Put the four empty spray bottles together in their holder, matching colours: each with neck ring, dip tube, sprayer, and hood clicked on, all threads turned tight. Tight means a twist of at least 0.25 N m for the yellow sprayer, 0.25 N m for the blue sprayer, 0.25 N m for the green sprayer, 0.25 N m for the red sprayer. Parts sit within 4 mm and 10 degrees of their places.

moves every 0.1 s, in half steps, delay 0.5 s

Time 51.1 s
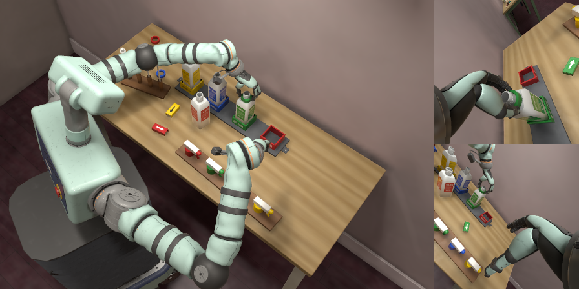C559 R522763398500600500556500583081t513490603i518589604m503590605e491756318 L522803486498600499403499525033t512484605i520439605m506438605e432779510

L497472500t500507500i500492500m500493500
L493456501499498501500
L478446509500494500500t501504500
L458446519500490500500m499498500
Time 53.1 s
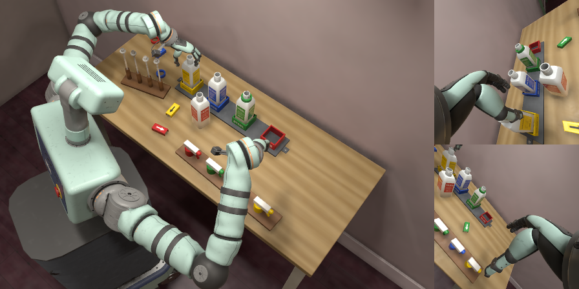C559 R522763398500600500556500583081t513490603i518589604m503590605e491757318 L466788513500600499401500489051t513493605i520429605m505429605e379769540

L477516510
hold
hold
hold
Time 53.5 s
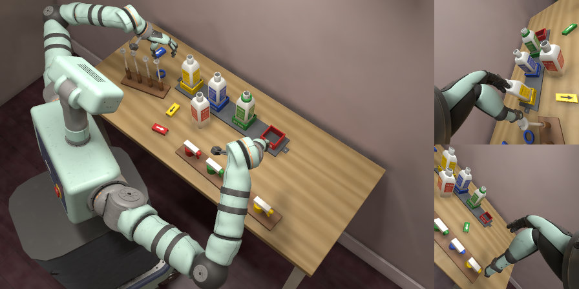C559 R522763398500600500556500583081t513490603i518589604m503590605e491757318 L445789522501600499403501477051t513493605i520429605m505429605e351758536

hold
hold
L496498498
hold
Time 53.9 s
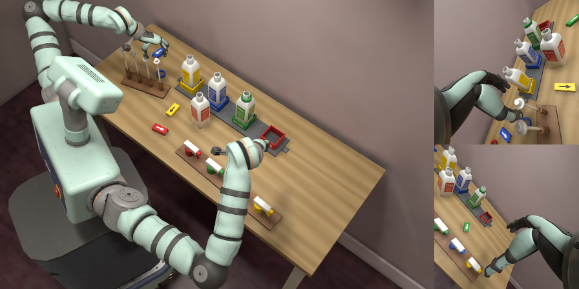C559 R522763398500600500556500583081t513490603i518589604m503590605e491757318 L439792525500600500404500473051t513493605i520429605m505429605e343749530

hold
hold
L494510500t500495500i500506500m500506500
L494522500t500489500i500511500m500511500
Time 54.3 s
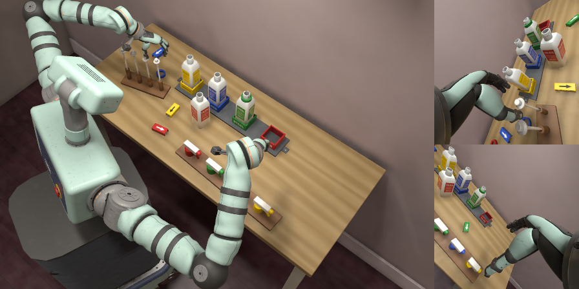C559 R522763398500600500556500583081t513490603i518589604m503590605e491757318 L439792525500600500404500473051t513493605i520429605m505429605e343749530

L497522500t500489500i500512500m500512500
L497516500t500491500i500505500m500506500
L497510500t500496500i500504500m500504500
L496504498t500500499i500501500
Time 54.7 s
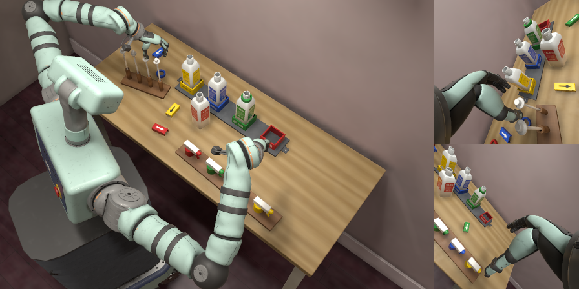C559 R522763398500600500556500583081t513490603i518589604m503590605e491757318 L439793525500600500404500473051t513493605i520429605m505429606e343748530

L497500497t500496499i500504499m500504499
Lt500498500i500501500m500501500
Lt500496499i500502499m500502499
L497498500t500492498i499504499m500504498
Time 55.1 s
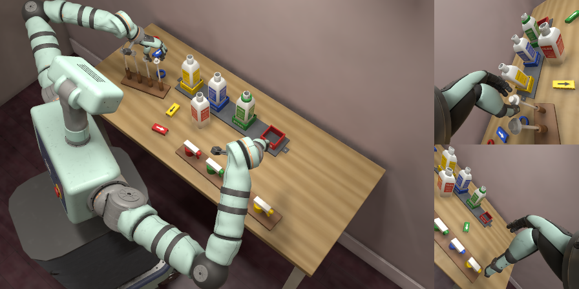C559 R522763398500600500556500583081t513490603i518589604m503590605e491757318 L439797525500600500404500473028t513481605i520440605m505440606e343749530

Lt499501500i500499500m500499500
hold
hold
Lt500502501
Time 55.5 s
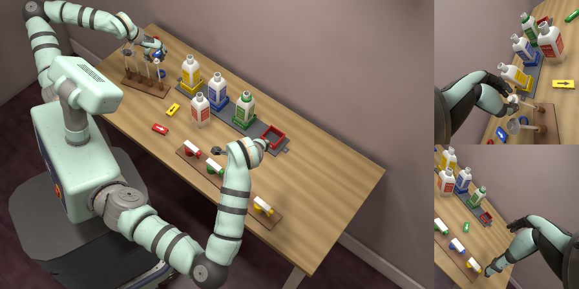C559 R522763398500600500556500583081t513490603i518589604m503590605e491757318 L439798525500600500404500473023t513479604i520443605m505443605e343749530

hold
hold
hold
Lt500496500i500501500m500502500
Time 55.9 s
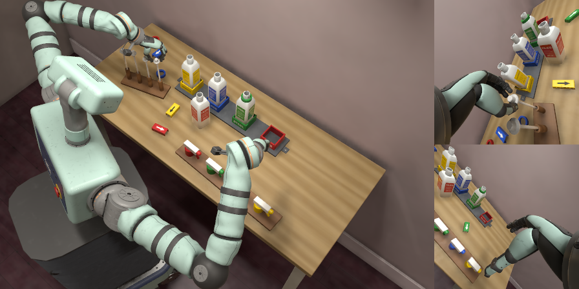C559 R522763398500600500556500583081t513490603i518589604m503590605e491757318 L439798525500600500404500473023t512478604i520443605m505443605e343749530

Lt500494500i500504500m500505500
Lt500494500
Lt500495500i500504500m500505500
Lt500495500i500504500m500505500
Lt500495500i500504500m500505500
Lt500495500i500504500m500505500
Lt500499500i500504500m501500500
Lt500495498i500501500m500501499
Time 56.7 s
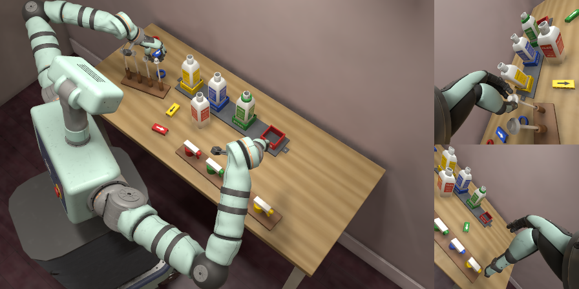C559 R522763398500600500556500583081t513490603i518589604m503590605e491757318 L439798525500600500404500473014t513474605i520446605m505447605e343749530

L499498499t501491497i499502499m500503498
Lt501489496m499505498
Lt501492497m500504498
L496494498i499504499
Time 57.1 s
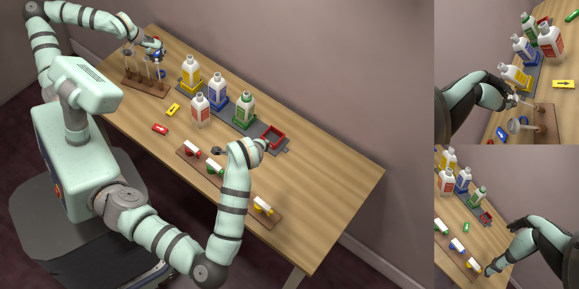C559 R522763398500600500556500583081t513490603i518589604m503590605e491757318 L439798525500600500404500473007t513470605i520449605m505451606e343749530

L496478498
L497458500
L497440500
L497426500
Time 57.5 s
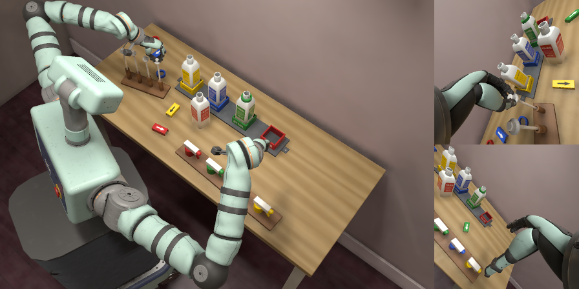C559 R522763398500600500556500583081t513490603i518589604m503590605e491757318 L439798525500600500404500473005t513468604i520449605m505451605e343749530

L497412500
L497402500t500492497
L499396499t500491497i500505498m499504498
L504396496t500490497m499505498
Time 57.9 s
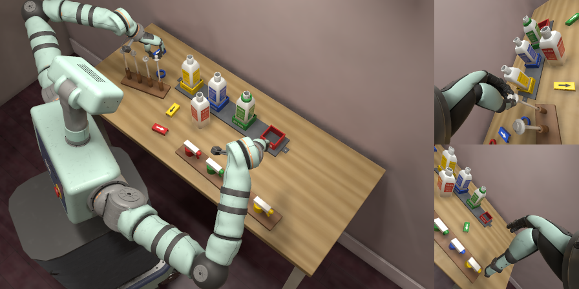C559 R522763398500600500556500583081t513490603i518589604m503590605e491757318 L439792525500600500404500473006t513469604i520449605m506451605e343748530

L522404486i499505498
L543418473t501490497
L566442460
L582466451
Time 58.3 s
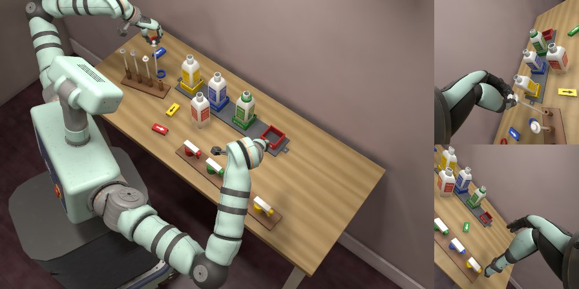C559 R522763398500600500556500583081t513490603i518589604m503590605e491757318 L439773525500600500404500473006t513469604i520449605m506451605e345749531

L588482448
L588490448
L588492448
L588494448e601496469
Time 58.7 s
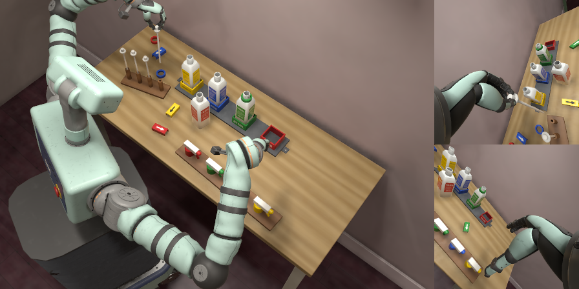C559 R522763398500600500556500583081t513490603i518589604m503590605e491757318 L446754521500600499404500473004t513468604i520449605m505452605e363752537

L589494450e598502463
L589494450e590500457
L589494450e588498448
L588494451e583496442
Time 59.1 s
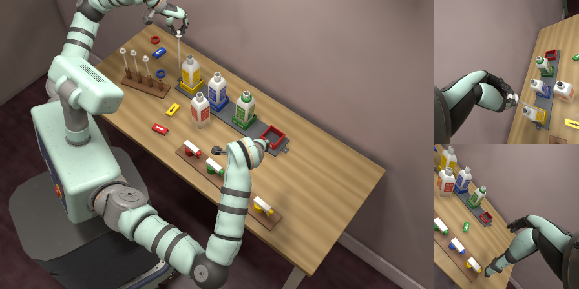C559 R522763398500600500556500583081t513490603i518589604m503590605e491757318 L466750510499600500404499473004t513468604i520449605m505452605e388748535

L582496454e579498438
L576500456
L561508467
L545514478
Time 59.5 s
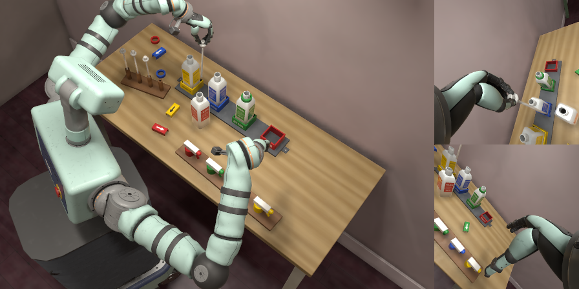C559 R522763398500600500556500583081t513490603i518589604m503590605e491757318 L486749499499600500404499473004t513468604i520449605m505452605e409746527

L522510491
hold
hold
hold
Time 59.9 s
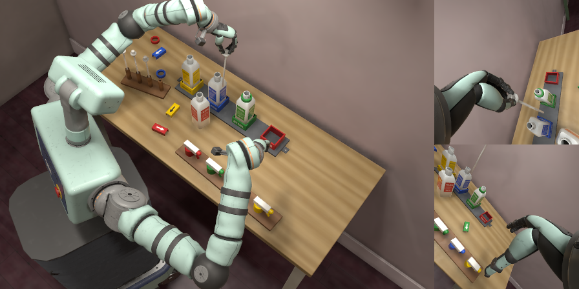C559 R522763398500600500556500583081t513490603i518589604m503590605e491756318 L504749488499600500404499473004t513468604i520449605m505452605e425745513

hold
hold
hold
hold
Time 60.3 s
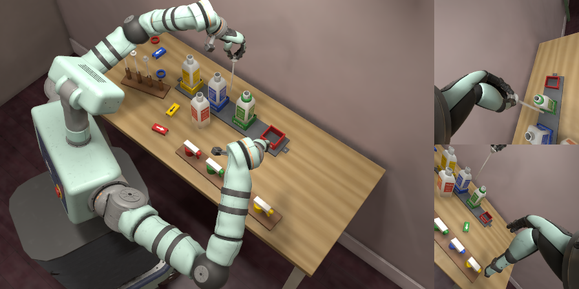C559 R522763398500600500556500583081t513490603i518589604m503590605e491756318 L509751486500600500404500473004t513468604i520449605m505452605e430746508

hold
hold
hold
L497496503
Lt500491497i499506498m501504499
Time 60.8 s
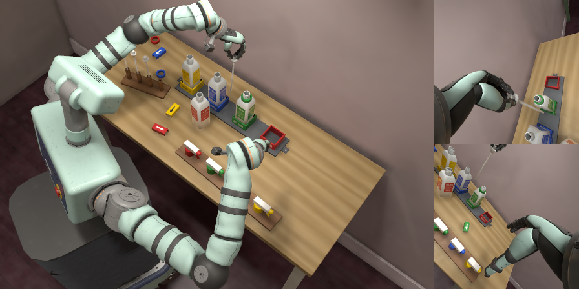C559 R522763398500600500556500583081t513490603i518589604m503590605e491756318 L509751486500600500404500473004t513468604i520449605m505452605e430746509

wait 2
L533498500502500496500
L566498502502500493500
L561502502
L535504501
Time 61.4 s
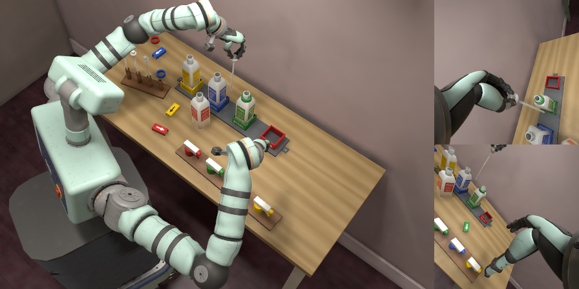C559 R522763398500600500556500583081t513490603i518589604m503590605e491756318 L509751486500600500404500473005t513468604i520449605m505452605e430746509

L511508501
L497514503
L494524503
L496538501
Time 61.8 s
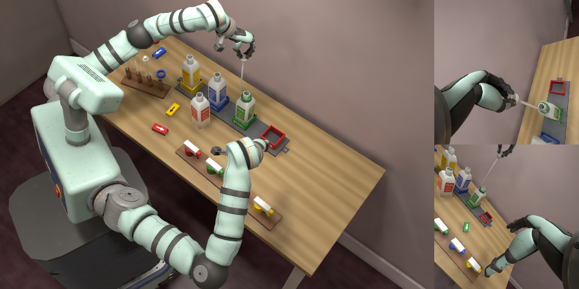C559 R522763398500600500556500583081t513490603i518589604m503590605e491756318 L518751486502600500404502473005t512468604i520449605m506452605e434746503

L497566500
L501604501t502490497i499504499m499504498
L501610504
L497602503
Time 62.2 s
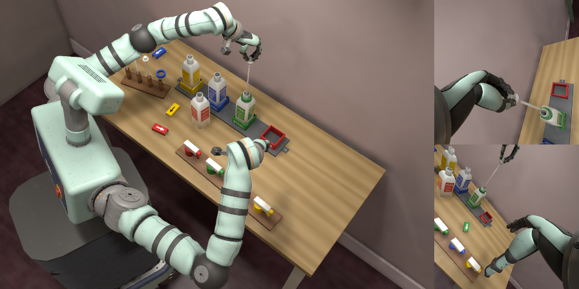C559 R522763398500600500556500583081t513490603i518589604m503590605e491756318 L522755487503600501404503473005t512468604i520449605m506452605e436747500

L494588500
L493578498
L494558500
L497540500
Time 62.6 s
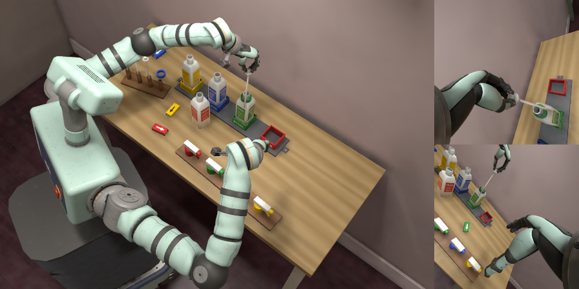C559 R522763398500600500556500583081t513490603i518589604m503590605e491757318 L522771486503600501404503473005t512468604i520449605m505452606e435756505

L499524501
L497514503
L498514504
Lt500491496
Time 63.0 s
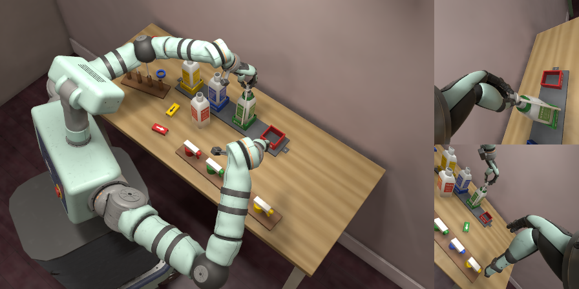C559 R522763398500600500556500583081t513490603i518589604m503590605e491756318 L521790486503600501404503473005t512468604i520449605m505451605e433769510

hold
Lt501490496
hold
L498510504
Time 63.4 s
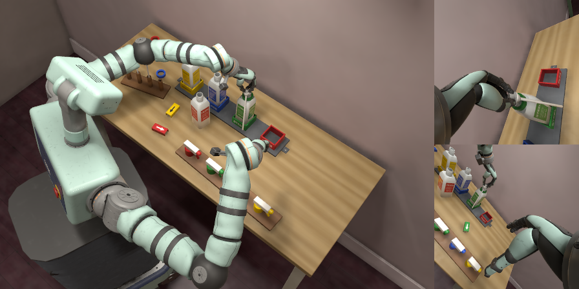C559 R522763397500600500556500583081t513490603i518589604m503590605e491756318 L521793486504600501404504473005t512468604i520448605m505452605e433772510

L500506503
L499500501
L497496500
L496490498
L495486494
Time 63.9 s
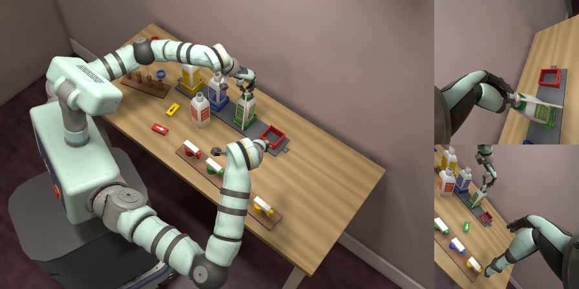C559 R522763397500600500556500583081t513490603i518589604m503590605e492757318 L521793486504600500404504473005t512468604i520448605m505453605e433772510

L493480493
L493476490
L493468490
L495462491
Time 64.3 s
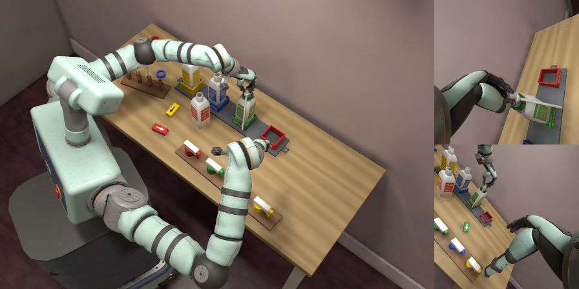C559 R522763398500600500556500583081t513490603i518589604m503590605e492757318 L521793486503600501404503473005t512468604i520448605m505453605e433772510

L495448491
L493434490
L493418490
L495406491
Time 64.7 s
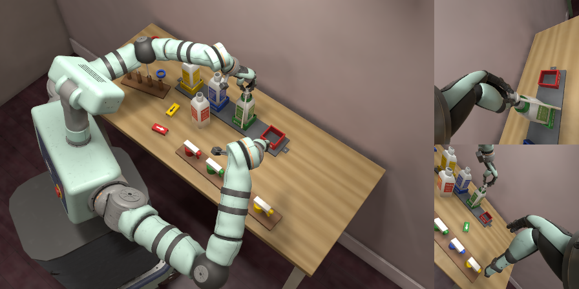C559 R522763398500600500556500583081t513490603i518589604m503590605e491756318 L521790484503600501404503473004t512467604i520448605m505453605e433770510

L493404493
L495410494
L496424496
L496440498
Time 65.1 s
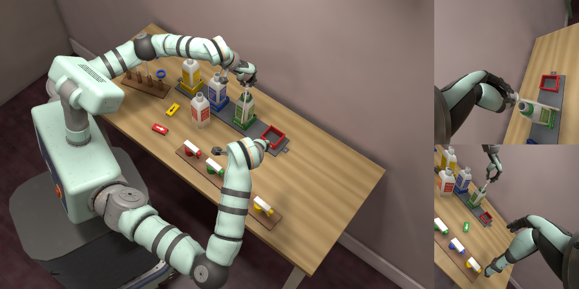C559 R522763398500600500556500583081t513490603i518589604m503590605e491756318 L520780482503600501404503473004t512467604i520448605m505453604e435763507

L494462500
L496480501
hold
L497496500
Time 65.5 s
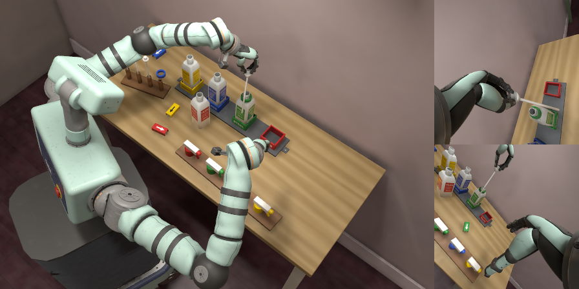C559 R522763398500600500556500583081t513490603i518589604m503590605e491756318 L520760480503600501404503473004t512467604i520448605m505453604e436751502

hold
hold
hold
hold
